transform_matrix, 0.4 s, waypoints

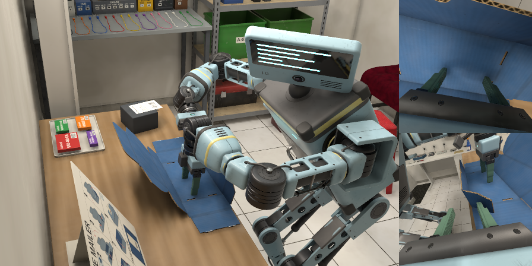R 417 -177 43, 0 91 -42, 100 2 4, 52. L 518 18 16, 10 0 -100, 0 100 0, 84. Base. Camera 915 1154 917, -30 -81 -51, -94 33 3
right matrix: -0.046 0.999 -0.005 0.417 0.416 0.023 0.909 -0.177 0.908 0.040 -0.416 0.043; gripper: 0.052
left matrix: -0.995 -0.002 0.096 0.518 -0.002 1.000 0.003 0.018 -0.096 0.003 -0.995 0.016; gripper: 0.084
base: 0.000 0.000 0.000

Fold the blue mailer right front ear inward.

right matrix: -0.042 0.999 -0.004 0.431 0.392 0.021 0.920 -0.143 0.919 0.037 -0.392 0.040
left matrix: -0.996 0.008 0.085 0.516 0.010 1.000 0.024 0.019 -0.085 0.025 -0.996 0.001; gripper: 0.085
